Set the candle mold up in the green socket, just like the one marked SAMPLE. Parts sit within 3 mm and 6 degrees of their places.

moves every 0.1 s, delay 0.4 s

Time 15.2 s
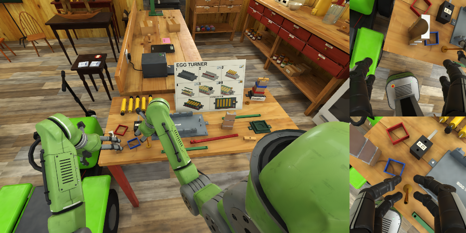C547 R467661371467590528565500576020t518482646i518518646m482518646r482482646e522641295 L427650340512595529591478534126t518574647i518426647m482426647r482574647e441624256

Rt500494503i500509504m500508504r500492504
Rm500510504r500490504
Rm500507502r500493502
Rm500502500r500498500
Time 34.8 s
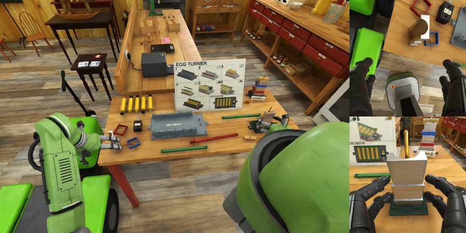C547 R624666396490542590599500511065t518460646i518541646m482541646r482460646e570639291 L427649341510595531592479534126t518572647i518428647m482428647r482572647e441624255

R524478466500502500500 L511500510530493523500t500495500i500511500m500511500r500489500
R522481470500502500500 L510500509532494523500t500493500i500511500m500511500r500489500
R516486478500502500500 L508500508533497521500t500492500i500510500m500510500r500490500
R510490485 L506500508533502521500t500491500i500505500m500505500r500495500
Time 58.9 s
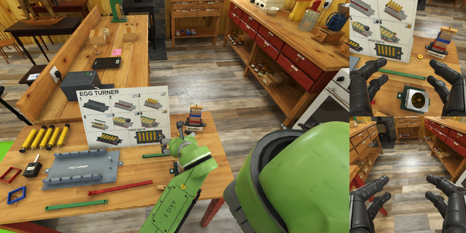C547 R638651371495542591600500506069t518457646i518543646m482543646r482458646e572640282 L500634345478565573596500528079t518548646i518453647m482453646r482548646e471620241

L443510495500490501500
L442510495500490501500
L442509495501490500500
L442509494501491500500
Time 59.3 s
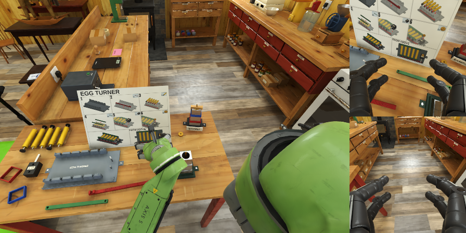C547 R638651371495542591600500506069t518457646i518543646m482543646r482458646e573640282 L477638343469565570591500540079t518548646i518453647m482453646r482548646e463624236

L443509494500491501500
L443510495500490501500
L443510495500490500500
L442510495500491500500
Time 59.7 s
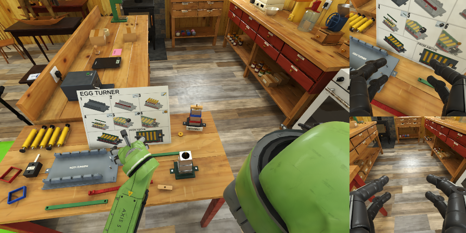C547 R638651371495542591600500506069t518457646i518543646m482543646r482458646e573640282 L453642341460564565585500552079t518548646i518453647m482453646r482548646e457626231

L442509495500491501500
L443509494500490501500
L443509494500490501500
L443509495501491500500
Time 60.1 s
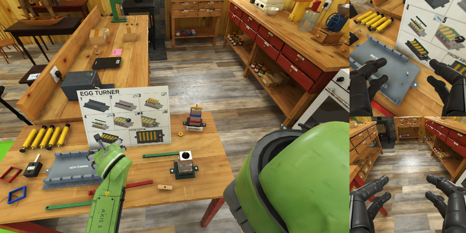C547 R638651371495542591600500506069t518457646i518543646m482543646r482458646e573640282 L429647340452565559578500563079t518548646i518453647m482453646r482548646e454628229

L442510495501491500500
L442509495501491501500
L443509495500490501500
L443509495500490500500
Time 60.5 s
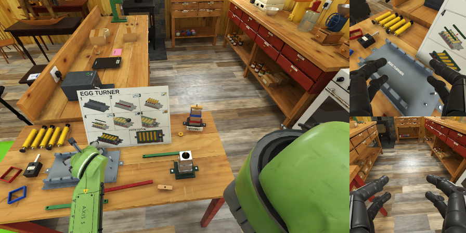C547 R638651371495542591600500506069t518457646i518543646m482543646r482458646e573640282 L405651338444565552569500573079t518548646i518453647m482453646r482548646e451629230

L443509496500491500500
L442509496500491501500
L443508495500491501500
L443508495500491501500
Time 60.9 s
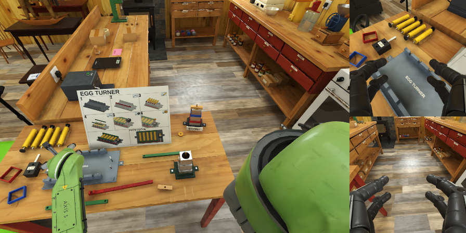C547 R638651371495542591600500506069t518457646i518543646m482543646r482458646e573640282 L381655336438565545558500581079t518548646i518453647m482453646r482548646e446629235

L443509495501491500500
L443509495501491500500
L443509496500491500500
L443508496500491501500
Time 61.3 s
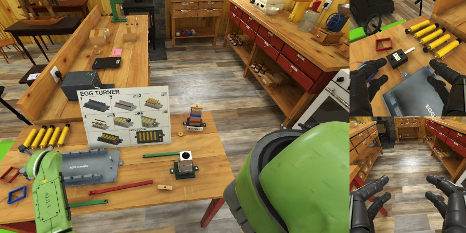C547 R638651371495542591600500506069t518457646i518543646m482543646r482458646e573640282 L357659334433565536548500588079t518548646i518453647m482453646r482548646e438628243

L447507496501491501500
L455506497501493500500
L466504498500495500500
L478502498500497500500
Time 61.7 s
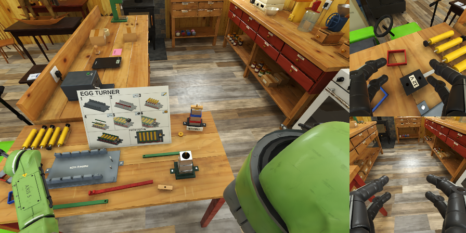C547 R638651371495542591600500506069t518457646i518543646m482543646r482458646e573640282 L334663332429565527536500593079t518548646i518453647m482453646r482548646e426624252

L490501499
hold
hold
hold
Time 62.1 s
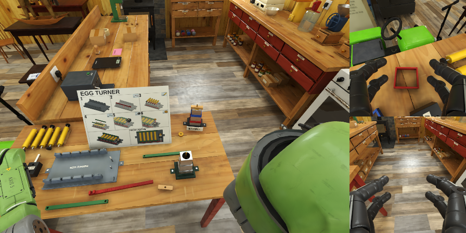C547 R639651371495542591600500506069t518457646i518543646m482543646r482458646e574640282 L317666330426565520527500596079t518548646i518453647m482453646r482548646e415617260

hold
L500499499500499500500
L499503499
L498509500
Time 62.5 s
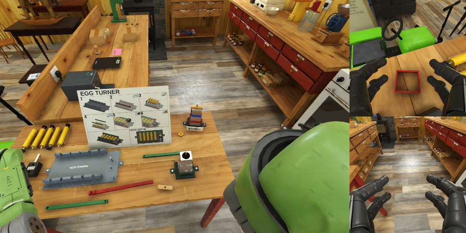C547 R639651371495542591600500506069t518457646i518543646m482543646r482458646e573640282 L315666330426565520526500597079t518548646i518453647m482453646r482548646e412616261

L497516500
L496520500500500501500
L495520500
L495517500
L496510499
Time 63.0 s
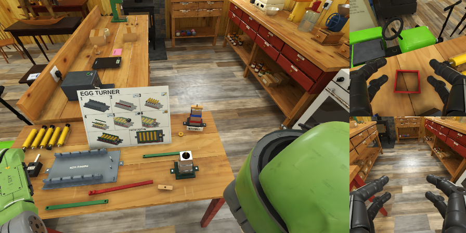C547 R639651371495542591600500506069t518457646i518543646m482543646r482458646e573640282 L315668331426565519525500597079t518548646i518453647m482453646r482548646e412615262

hold
hold
hold
Lt500493500i500505500m500506500r500494500
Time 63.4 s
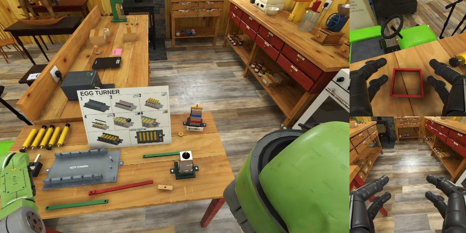C547 R639651371495542591600500506069t518457646i518543646m482543646r482458646e573640282 L313676331425564519525501597079t518548646i518453647m482453646r482548646e409615264

Lt500488500i500511500m500512500r500488500
Lt500489500i500511500r500487500
Lt500492499i500513499m500514499r500486499
Lt500479495i500530492m500531492r500468493
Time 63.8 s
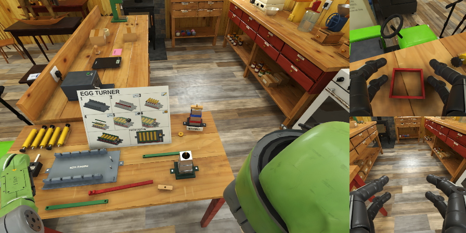C547 R639651371495542591600500506069t518457646i518543646m482543646r482458646e573640282 L312677331425564519525500597079t518548646i518453647m482453646r482548646e409614264

Lt500471490i500541484m500544483r500455484
Lt500506501i500492501m500500501r500497500
Lt500518505i500476507r500496501
Li500473508
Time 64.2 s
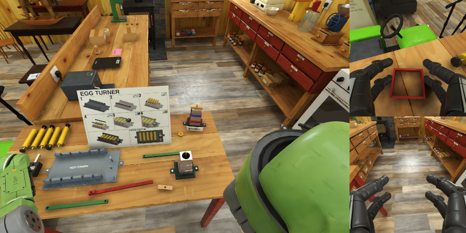C547 R639651371495542591600500506069t518457646i518543646m482543646r482458646e573640282 L312677331426564519525500597050t518534646i518467646m482463646r482539646e409614264

L500501499m500502500r500495500
Lr500494499
L500496499m500504499r500494499
L500488498r500493499
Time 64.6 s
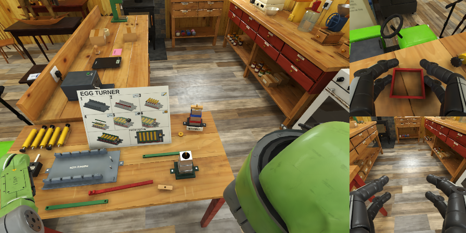C547 R639651371495542591600500506069t518457646i518543646m482543646r482458646e573640282 L312677331426564519525500597046t518532646i518471646m482462647r482539647e409615264

L506476499500502500500m500505499
L518465499500505500500m500506499r500493500
L530460499500507500500m500507499
L538457500500509500500m500508499r500493500
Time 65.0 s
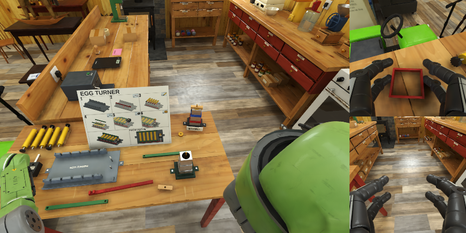C547 R639651371495542591600500506069t518457646i518543646m482543646r482458646e573640282 L313676331426564519525500597055t518535647i518465647m482461647r482538647e409614264

L541457501500510500500r500492499
L542458501500511500500m500509499
L541459501500511500500r500491499
L541458500500511500500m500510499
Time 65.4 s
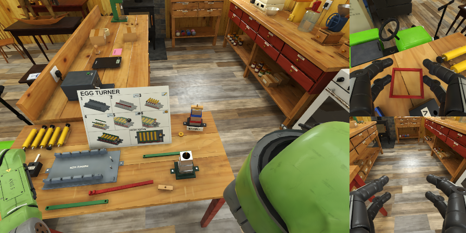C547 R639651371495542591600500506069t518457646i518543646m482543646r482458646e574640282 L321662331427564525532500595055t518535647i518465647m482461647r482537647e416618258

L542458500500511499500r500491498
L543459501500511499500m500511499r500490498
L545462501500511499500
L549467501500511500500m500512499
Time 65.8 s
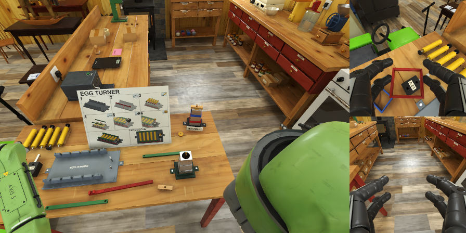C547 R638651371495542591600500506069t518457646i518543646m482543646r482458646e573640282 L338645332432564536547501589055t518535647i518465647m482462647r482537647e426620250

L552473501500511500500
L555480501500511499500m500512498r500489498
L557487501500512499500m500513498
L558493501500512499500r500488498
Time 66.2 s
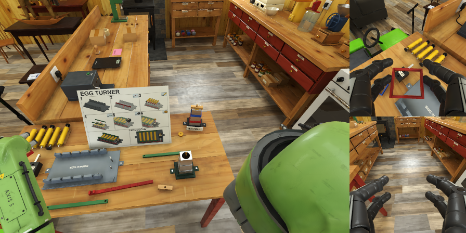C547 R638651371495542591600500506069t518457646i518543646m482543646r482458646e573640282 L357629333438564546560500580055t518535647i518465647m482462647r482537647e433619245

L558497501500511499500m500513498
L559499501500511499500m500514498r500487498
L559500501499511500500
L559500502500511500500
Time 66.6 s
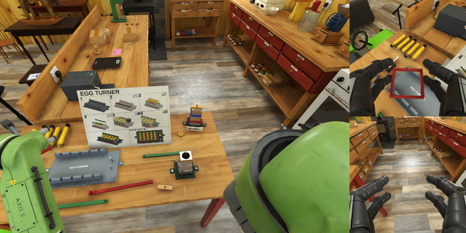C547 R638651371495542591600500506069t518457646i518543646m482543646r482458646e573640282 L380622334446564555572500569055t518535647i518465647m482463647r482538647e441619239

L559500502500511499500m500515498r500486498
L559500501500511499500
L559500501500511499500r500485498
L558500502500511499500m500515497
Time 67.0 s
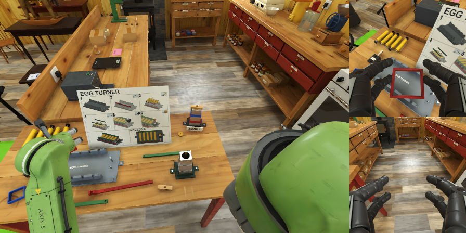C547 R638651371495542591600500506069t518457646i518543646m482543646r482458646e573640282 L404622335455564562582501558055t518535647i518465647m482463647r482537647e448620232

L559500502500511499500m500516497
L559500501500511499500r500484497
L559501501500511499500m500516497
L559503502500510499500r500483497
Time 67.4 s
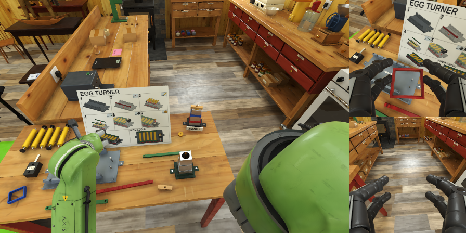C547 R638651371495542591600500506069t518457646i518543646m482543646r482458646e573640282 L429622336465564568589501545055t518535647i518465647m482463647r482537647e452621227

L559505502500510500500m500517497
L559506501500509500500
L559507501500507499500r500482497e512502510
L558509501500506499500e514502512
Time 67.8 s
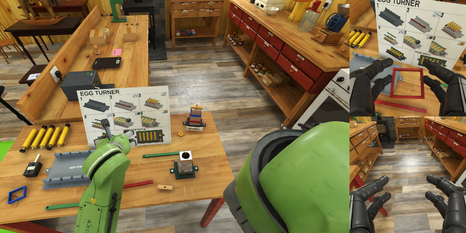C547 R638651371495542591600500506069t518457646i518543646m482543646r482458646e573640282 L453622337475564573595500532055t518535647i518465647m482463647r482538647e454621226

L557510502500506499500m500518497r500481497e516501512
Re501499500 L558511502500506499500e518500514
L557511501500505499500m500518496
L556511501500505500500m500519496r500481496
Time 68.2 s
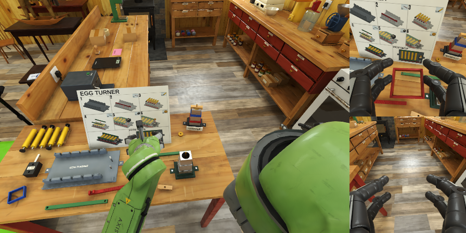C547 R638651371495542591600500505069t518457646i518543646m482543646r482458646e573639282 L477625338483564575598501522055t518535647i518465647m482463647r482537647e458620229

L546514500500505500500r500480496
L530521500
L514524499
L504521499r500479496
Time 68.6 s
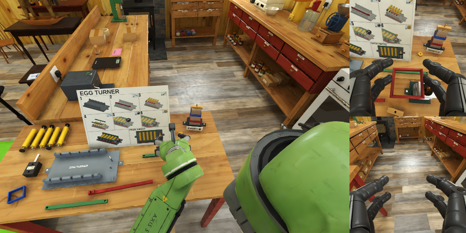C547 R638651371495542591600500505069t518457646i518543646m482543646r482458646e573640282 L501629339488564576599501515055t518535647i518465647m482463647r482537647e465621234

L499514499m500520496
L498507499
Lr500478496
hold
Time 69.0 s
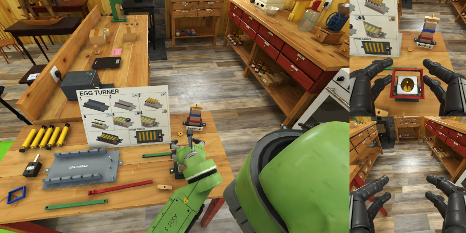C547 R638651371495542591600500506069t518457646i518543646m482543646r482458646e572640282 L513638339491564576599501511055t518535647i518465647m482463647r482537647e470621237

Lm500521495r500478495
L499501499499500499500r500477495
L499506499497500499500
L499512500494500499500
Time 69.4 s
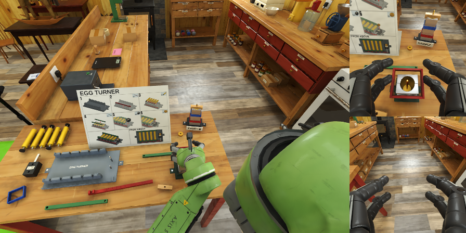C547 R638651371495542591600500506069t518457646i518543646m482543646r482458646e573640282 L513641339491564576599501511055t518535647i518465647m482463647r482537647e469623236

L499517502491500498500m500522495
L499520502492500498500r500476495
L499521500
L499519499r500476494
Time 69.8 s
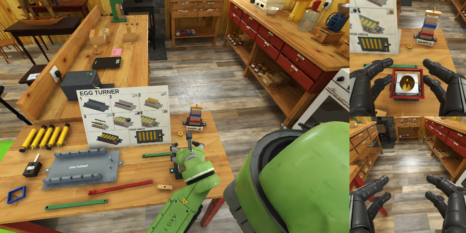C547 R638651371495542591600500506069t518457646i518543646m482543646r482458646e573640282 L513643339492566574599500511055t518535647i518465647m482463647r482537647e469623236

L499515498500500500500m500523495
L499515498r500475494
L499517499
L499520499r500475494
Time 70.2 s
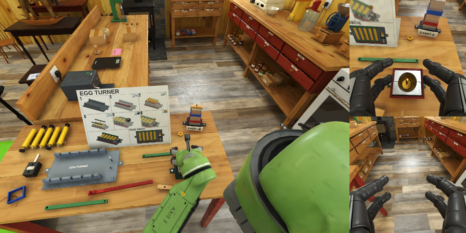C547 R638651371495542591600500506069t518457646i518543646m482543646r482458646e572640282 L512651340493573568599499511055t518535647i518465647m482463647r482537647e470622238

L499519499m500524495
L500516499r500474494
L500512499
L499507499
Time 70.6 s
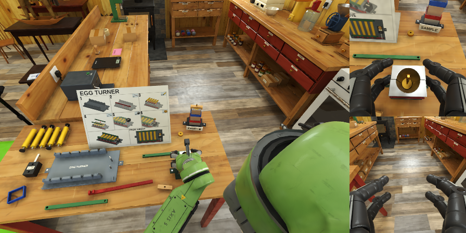C547 R638651371495542591600500506069t518457646i518543646m482543646r482458646e573640282 L512658340493573568599500511055t518535647i518465647m482463647r482537647e469625238

L499503499m500525494
hold
Lr500473494
Lr500473493
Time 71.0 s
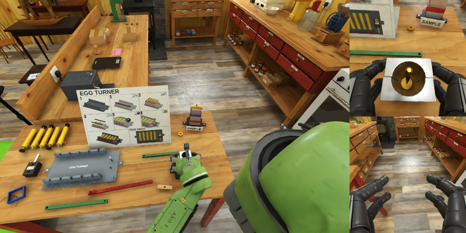C547 R638651371495542591600500506069t518457646i518543646m482543646r482458646e573640282 L512665340493573568599500511055t518535647i518465647m482463647r482537647e469626237

Lt500506500i500494500m500520496r500479495
Lt500510500i500490500m500515497r500484497
Lm500513497r500485497
Lm500512498r500487498
Lm500511498r500488498
Lm500510499r500490498
Lm500508499r500491498
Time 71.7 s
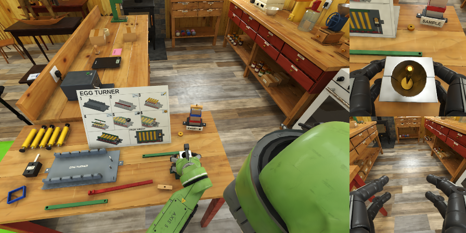C547 R638651371495542591600500506069t518457646i518543646m482543646r482458646e573640282 L512665340493573568599500511065t518541647i518460647m482463647r482537647e469627237

Lm500507499r500493499
Lm500505499r500494499
Lm500504500r500496499
Lm500503500r500497500
Lm500502500r500498500
Lm500501500r500499500
Lm500499500r500501500
Lm500498500r500502500
Lm500497500r500503500
Lm500496500r500504500
Lm500496500r500505500
Lm500497500
Lm500498500
hold
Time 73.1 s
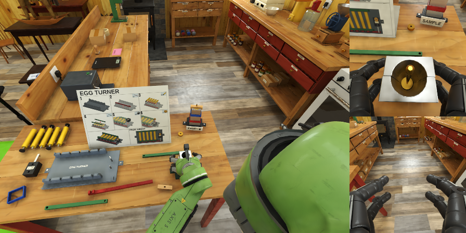C547 R638651371495542591600500506069t518457646i518543646m482543646r482458646e573640282 L512665340493573568599500511074t518545647i518455647m482460646r482540646e469627237

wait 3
L500495493t500503500i500497500m500496500r500503500
L501490486
L502482480
L502474479500499500500
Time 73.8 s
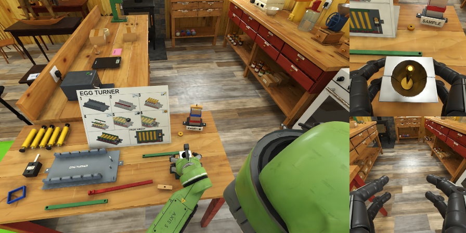C547 R638651371495542591600500506069t518457646i518543646m482543646r482458646e573640282 L512665340493573568599499511074t518545647i518455647m482456646r482545646e469627237

L501463485
L501453493500498500500
L501447498499497500500
L500446500499497500500
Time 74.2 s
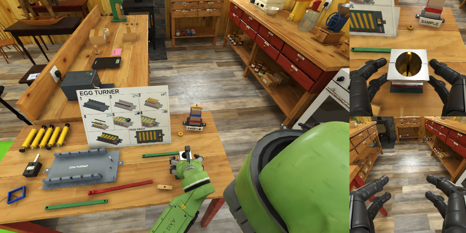C547 R638651371495542591600500506069t518457646i518543646m482543646r482458646e573640282 L513660334493573568599499511079t518548647i518453647m482452646r482547646e468626234

L492449504500497500500
L481456509500497501500
L467473515500497501500
L459492520500498500500
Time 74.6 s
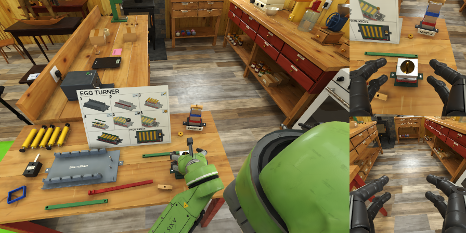C547 R638651371495542591600500506069t518457646i518543646m482543646r482458646e573640282 L514641332491573568599499514080t518548647i518452647m482452646r482547646e469621235

L456512521500498500500
L459524520500498500500
L464534517500498500500
L469539514
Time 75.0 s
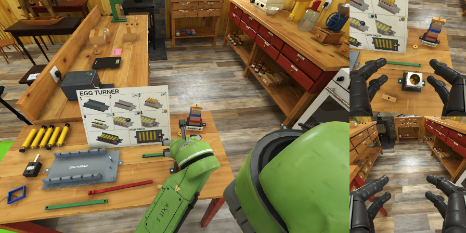C547 R638651371495542591600500506069t518457646i518543646m482543646r482458646e572640282 L504627337488573568598500518080t518548647i518452647m482452646r482547646e470615239

L475538511501498500500
L479532509
L484524507
L489516504
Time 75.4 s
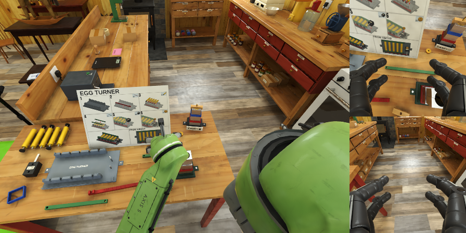C547 R638651371495542591600500506069t518457646i518543646m482543646r482458646e573640282 L489637345487573567598499520080t518548647i518452647m482452646r482547646e465619239

L494507501
hold
hold
hold
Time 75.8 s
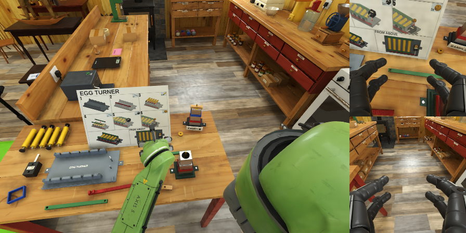C547 R638651371495542591600500506069t518457646i518543646m482543646r482458646e573640282 L481649349486573567598499522080t518548647i518452647m482452646r482547646e461624238

L500500499
B499500500
B491503500
B478507500
B463512500
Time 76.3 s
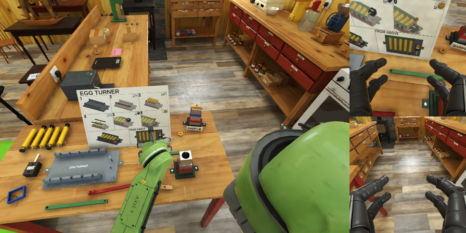C547 R638651371495542591600500506069t518457646i518543646m482543646r482458646e573640282 L480651349486573567598499522080t518548647i518452647m482452646r482547646e461624238

B452516499
B447518499
B450516499
B461513500
